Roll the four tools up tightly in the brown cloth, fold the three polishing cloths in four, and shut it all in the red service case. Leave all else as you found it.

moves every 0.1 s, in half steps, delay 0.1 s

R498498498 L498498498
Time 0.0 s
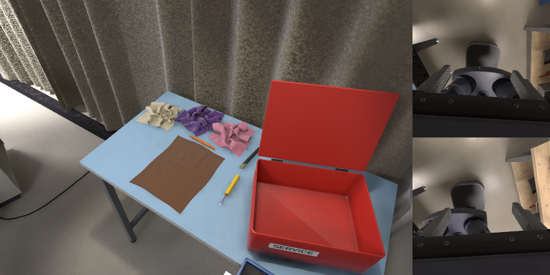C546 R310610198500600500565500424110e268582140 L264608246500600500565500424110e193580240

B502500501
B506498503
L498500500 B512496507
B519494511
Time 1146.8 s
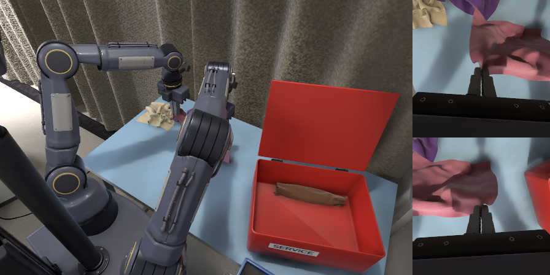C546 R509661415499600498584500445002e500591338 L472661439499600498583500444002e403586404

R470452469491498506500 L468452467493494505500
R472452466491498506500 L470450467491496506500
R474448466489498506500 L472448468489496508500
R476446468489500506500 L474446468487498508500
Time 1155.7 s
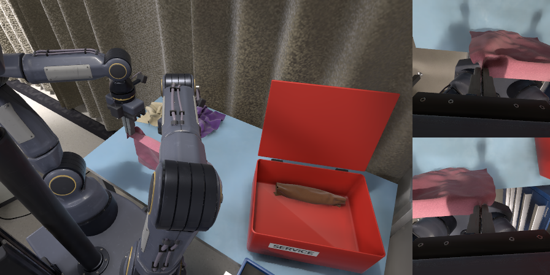C546 R483650372495600492585500447002e495582300 L441650399496600492585500447002e368585386

R488518480 L488516480502500498500
R489516482502500498500 L489516482502500498500
R489516484502500498500 L489516484504500499500
R491516485 L489518486
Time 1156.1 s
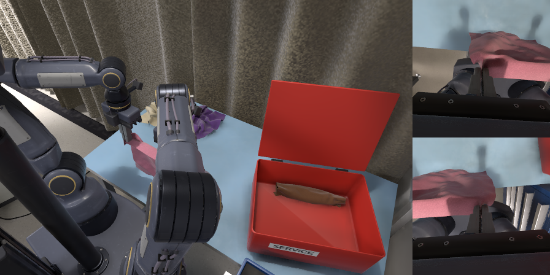C546 R480654369497600494584499446002e494582296 L439654395497600494585500447002e364586385

R497516492502500500500 L495516493502500500500
R500514500 L500514500
R505512507 L506512509498500500500
R508512513498498500500 L509512515
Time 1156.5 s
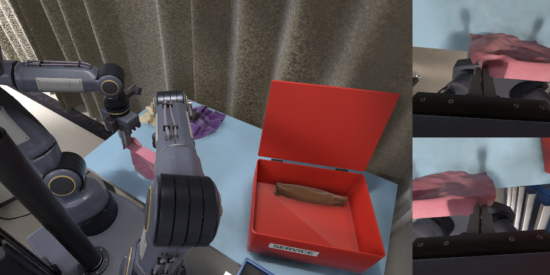C546 R480657369497600494584500446002e494582296 L439657395497600494585500447002e365586385

R513512516496498501500 L511512518498500502500
R513512518496500503500 L511512516498500502500
R511512518 L511512516
R511512516498500500500 L511512518498500500500
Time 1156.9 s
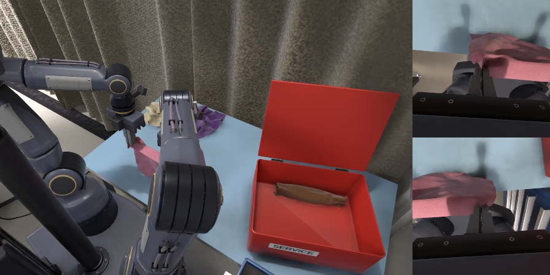C546 R483659373495600492585500447002e495582302 L441659399495600493584500446002e369585386

R511512516498500500500 L511510518498498500500
R511512516 L509510517496498503500
R508508509498500500500 L506508509498500502500
R502502502
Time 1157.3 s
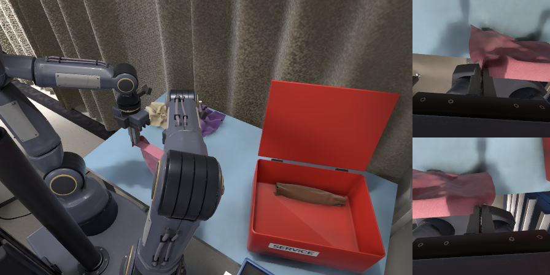C546 R485662376495599491585500447002e495582306 L443662402494599490585500447002e374584388

R500498498
hold
hold
R500500500 L500500500
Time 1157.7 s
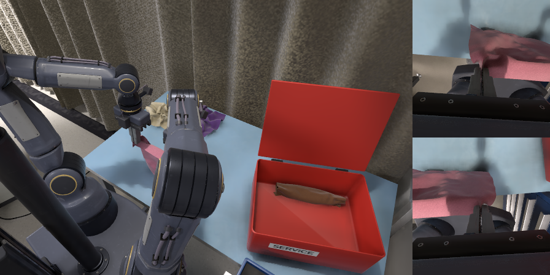C546 R485662376495599490585499447002e495582307 L443662402494599491585500447002e374584388

R503504508500500502500 L503504508
R509510517 L509510517498500500500
R512516522498500502500 L514514520
R514518522 L514516520498498502500
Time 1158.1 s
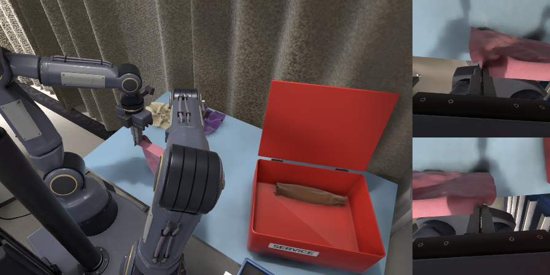C546 R486663378494599490585500447002e496582309 L445663405494599490584500446002e375583389

R514516522496500503500 L514516520498500502500
R514516520 L514518520496500503500
R512516520496500503500 L514518520
R512518520 L512516520496500501500
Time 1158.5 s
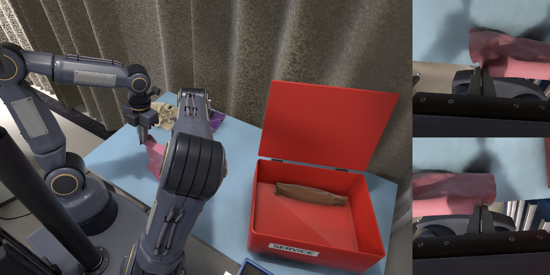C546 R490667384492599487584500446002e497584317 L448668410492599487585500447002e383583393

R514518520498500500500 L512516520
R514518522498498500500 L514518522498500502500
R514518522498498502500 L514518522498498502500
R514520522498500502500 L514520522
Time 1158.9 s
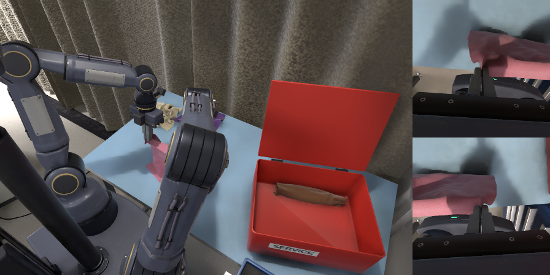C546 R492671389491599486585500447002e499585324 L451671415491599485585500447002e389583397

R516522522 L514522522498500500500
R514520522498500500500 L516522524498500502500
R514522522496500501500 L516520524498500502500
R514522524 L514522522498500500500
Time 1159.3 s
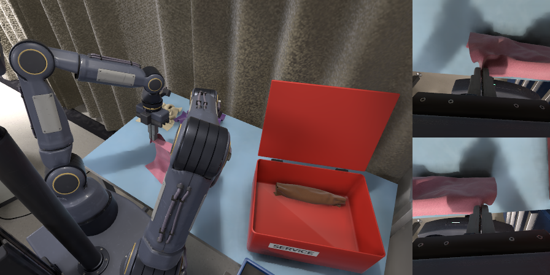C546 R496676394489598484585500447002e500588331 L454676420490598484585500447002e395585401

R516522524498500502500 L514522522498500500500
R516522522 L514522522498500500500
R514522522498500500500 L516520524498500500500
R514522524498500500500 L514522524498500502500
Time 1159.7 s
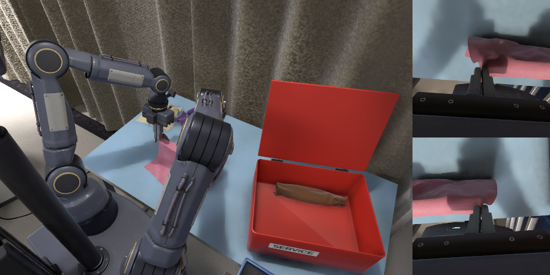C546 R499680398488598483584501446002e502590336 L457680424489598482585500447002e400586404

R514522524 L514522524498500502500
R516520522498500502500 L514522522
R514520522 L514520522498498500500
R514522522498500500500 L514520522
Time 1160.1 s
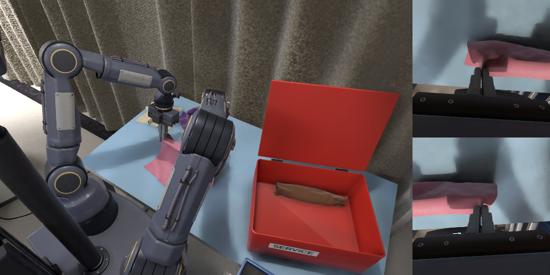C546 R502685404487597481584501446002e504596344 L461686430488597480585500447002e407590409

R514522522498498500500 L514522522498500500500
R516520522 L514522522498500502500
R514520520498500500500 L514520520498500502500
R511516516 L511516516
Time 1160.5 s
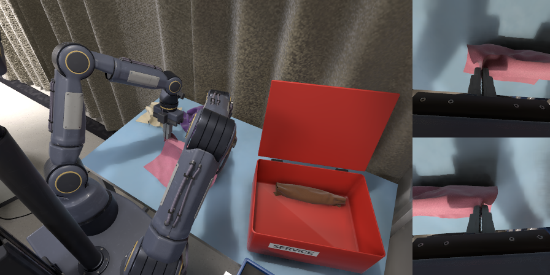C546 R505689408487597479585500447002e505599349 L463690434487597479585500447002e411592413

R508512511 L508510513500500500500
R505506507500500502500 L505506507
hold
hold
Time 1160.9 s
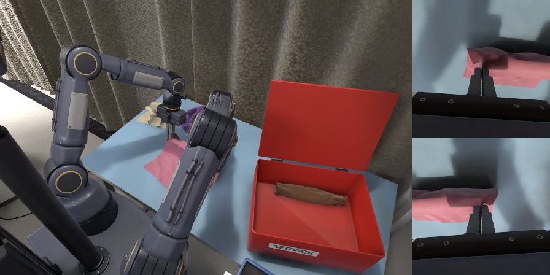C546 R506692411486597479584501447002e506602352 L465692437487597479585500447002e415595415

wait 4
R497500496 L497500496
R495500493500500498500 L495500495
R492502487502502498500 L492502491502502498500
R489502484504502497500 L492502487504504497500
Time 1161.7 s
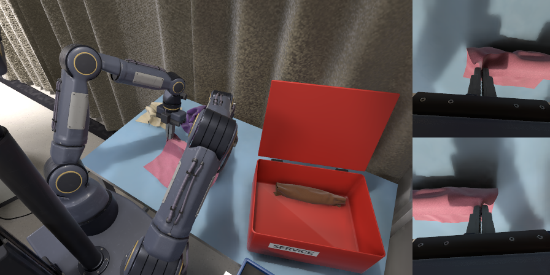C546 R506692410486597479584500446002e505601352 L465692436487597479585500447002e414594415

R486504480505504495500 L489504486506504497500
R484506478507504495500 L487504484506504497500
R482506477507504495500 L485506482505504495500
R481506475507504495500 L487504482507504495500
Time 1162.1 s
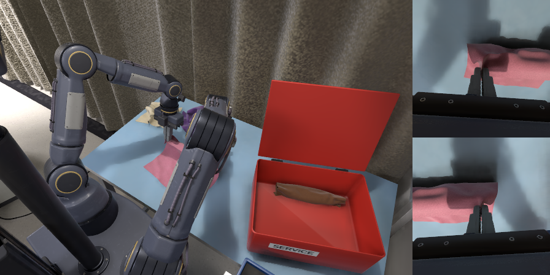C546 R503694406489598483583500444002e504597347 L462693434488598482583500444002e411592413

R482506477505504495500 L487506482507504495500
R482506477505504495500 L487506482507504495500
R482506477505504495500 L487508482506504497500
R484508476505502495500 L487508484506504497500
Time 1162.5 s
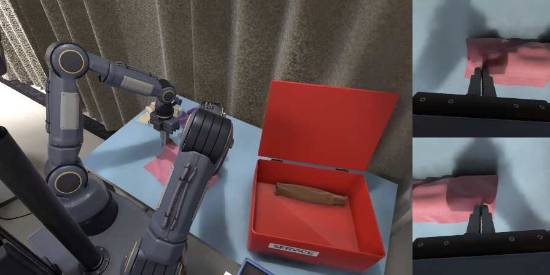C546 R499695402492599487581499441002e502594343 L460695430492599488581499441002e408590410

R484512478506502497500 L487512484505502495500
R484514478508502497500 L487512482505502495500
R484512478507504495500 L487512482507502495500
R484512478505504495500 L487512482507504495500
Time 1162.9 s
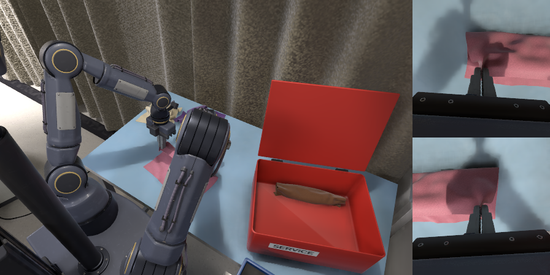C546 R496698398494600492580500440002e500591339 L457698427494599491580499440002e405589408

R482514479505502495500 L485514482505504495500
R484514478505502495500 L485514484505502495500
R484514480507502495500 L487514484505502495500
R484514480507502495500 L487514482506502497500
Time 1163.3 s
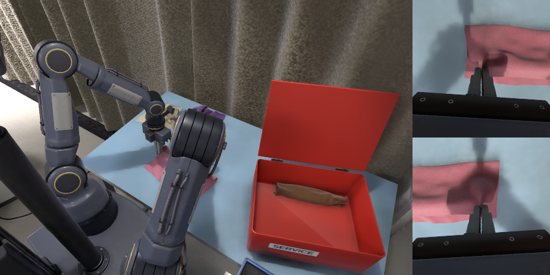C546 R493700394497600495579499439002e498590338 L455700425497600495579499438002e403588407

R484514480505502495500 L487514484506502497500
R486514480504502497500 L489514484506502497500
R487514484504502497500 L489514486506502497500
R489514484504502497500 L489514486504500497500
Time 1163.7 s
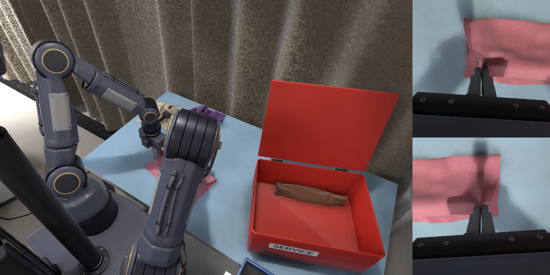C546 R490703391500600499578499437002e496589336 L452703422500600499578500437002e402587405

R489514486504500497500 L490514488504500497500
R489514486504500497500 L489514486504500497500
R489516486 L489514486504502497500
R489516486502500498500 L489514486
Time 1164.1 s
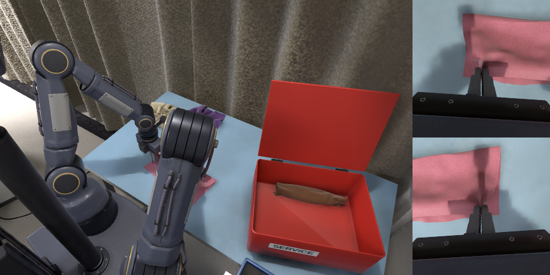C546 R488707388502600502577500437002e493588337 L450707419502600502577500437002e403586404

R489516486504500497500 L489516486502500498500
R489514486504500497500 L490514488504500497500
R492512487504500497500 L490512488
R492510489 L492510489502500498500
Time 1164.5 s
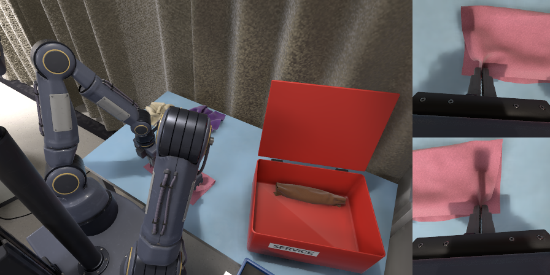C546 R486710385504600504578500437002e491588338 L448710416503600504577500436002e404586404

R495508493 L495508493502500498500
R495506495 L495506495
R497502496
R499500496
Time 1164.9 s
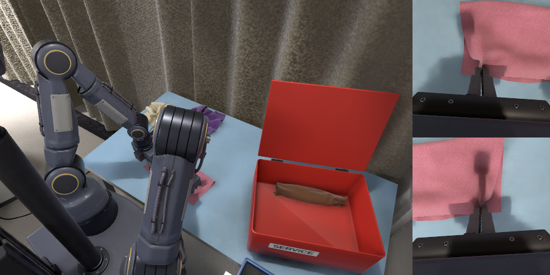C546 R485712384504600505577500437002e490588339 L447712415505600505577499436002e405586404

hold
hold
hold
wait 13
R498500498500502500500 L500500498500500502500
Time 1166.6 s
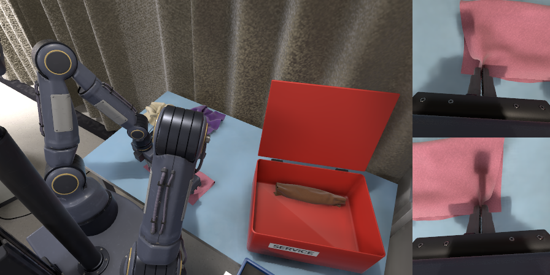C546 R485712384504600505577500437002e490588339 L447712415505600505577499436002e405586404

R498504498498502502500 L500504498498500502500
R498506498496502503500 L500506498495500505500
R496508499495500505500 L500508498493500505500
R496508499495500505500 L499510496495500505500
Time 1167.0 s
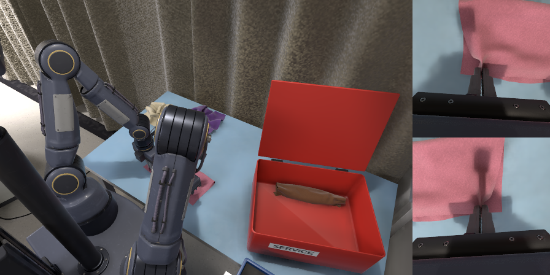C546 R484713384502600502577500436002e491589340 L447713415501600502577500436002e407588406

R496510501 L503510495
R494508501498500502500 L503508493498500502500
R494508501 L503506493
R496506501 L503506495
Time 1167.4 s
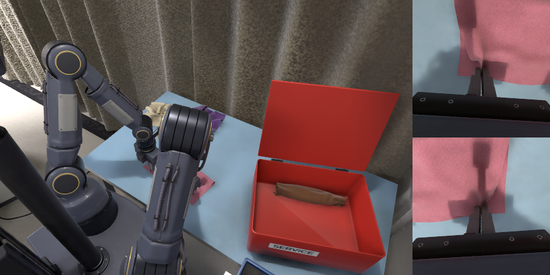C546 R484715384500600501577500436002e492591343 L448715414500600500577500436002e409589407

R496504501 L503504495
R498502500 L502502498
hold
hold
hold
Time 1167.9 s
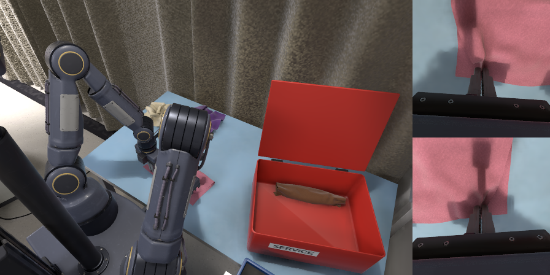C546 R483716385500600501577500436002e492591344 L448716414500600500577500436002e411589407

hold
L500500498
hold
R500500498
R500502498 L500500498
L500502498
R500500498500500500510 L498500498500500500510
R503498495500500500505 L494498501500500500505
